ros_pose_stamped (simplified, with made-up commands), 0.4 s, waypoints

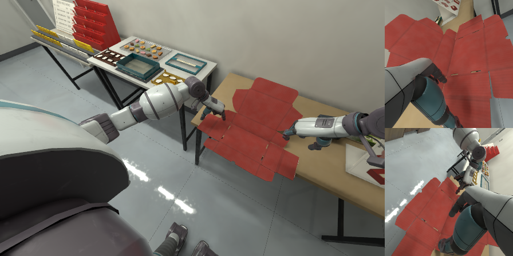R 581 -168 239, 25 -15 -96, 6 99 -14, 40, tips 21 16 153, 21 99 154, 8 54 93. L 658 214 56, 7 4 -100, -49 87 0, 76, tips 21 8 153, 21 -123 155, 8 -54 93. Base. Camera 133 38 720, 49 30 -82, 52 -85 0
right_pose: {position: {x: 0.5810, y: -0.1675, z: 0.2394}, orientation: {x: 0.020, y: 0.989, z: -0.074, w: 0.126}}
right_gripper: {position: 0.0402}
right_thumb: {thumb_x: 0.0213, thumb_y: 0.0163, thumb_z: 0.1531}
right_index: {index_x: 0.0214, index_y: 0.0993, index_z: 0.1543}
right_middle: {middle_x: 0.0084, middle_y: 0.0543, middle_z: 0.0930}
left_pose: {position: {x: 0.6576, y: 0.2142, z: 0.0565}, orientation: {x: -0.255, y: 0.966, z: 0.010, w: 0.039}}
left_gripper: {position: 0.0760}
left_thumb: {thumb_x: 0.0214, thumb_y: 0.0078, thumb_z: 0.1534}
left_index: {index_x: 0.0211, index_y: -0.1228, index_z: 0.1548}
left_middle: {middle_x: 0.0082, middle_y: -0.0544, middle_z: 0.0930}
base: {forward: 0.0000, left: 0.0000, turn_left: 0.000}

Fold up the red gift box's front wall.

right_pose: {position: {x: 0.5293, y: -0.1225, z: 0.1757}, orientation: {x: 0.038, y: 0.973, z: -0.109, w: 0.202}}
right_index: {index_x: 0.0214, index_y: 0.0998, index_z: 0.1542}
right_middle: {middle_x: 0.0084, middle_y: 0.0548, middle_z: 0.0930}
left_pose: {position: {x: 0.6570, y: 0.1731, z: 0.0581}, orientation: {x: -0.139, y: 0.988, z: 0.006, w: 0.068}}
left_gripper: {position: 0.0850}
left_thumb: {thumb_x: 0.0218, thumb_y: 0.0141, thumb_z: 0.1516}
left_index: {index_x: 0.0222, index_y: -0.1291, index_z: 0.1529}
left_middle: {middle_x: 0.0087, middle_y: -0.0544, middle_z: 0.0932}
base: {forward: 0.0000, left: 0.0001, turn_left: 0.000}
